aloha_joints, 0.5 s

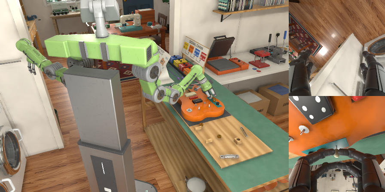R joints 24 19 27 61 123 102 106, 579 -529 85, 15 -53 -83, 96 28 0, 6, tips 19 -11 130, 18 11 131, -18 6 130, -18 -6 130. L joints 77 38 48 37 162 124 62, 331 792 304, 49 23 -84, -87 19 -45, 126, tips 18 74 147, 18 -74 147, -18 -74 147, -18 74 147. Torso joints 785. Base. Camera -884 -552 966, 79 31 -52, 33 -94 -5
[1.338, 0.659, 0.837, 0.652, 2.829, 2.168, 1.080, 1.00, 0.018, 0.074, 0.147, 0.018, -0.074, 0.147, -0.018, -0.074, 0.147, -0.018, 0.074, 0.147, 0.412, 0.327, 0.471, 1.068, 2.150, 1.780, 1.853, 0.05, 0.019, -0.011, 0.130, 0.018, 0.011, 0.131, -0.018, 0.006, 0.130, -0.018, -0.006, 0.130, 0.785, 0.000, 0.000, 0.000]

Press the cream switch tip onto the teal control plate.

[1.339, 0.660, 0.836, 0.651, 2.830, 2.168, 1.079, 1.00, 0.018, 0.074, 0.147, 0.018, -0.074, 0.147, -0.018, -0.074, 0.147, -0.018, 0.074, 0.147, 0.411, 0.325, 0.479, 1.073, 2.144, 1.792, 1.845, 0.00, 0.019, -0.003, 0.126, 0.018, 0.000, 0.125, -0.018, -0.003, 0.125, -0.018, 0.003, 0.125, 0.784, 0.000, 0.000, 0.000]
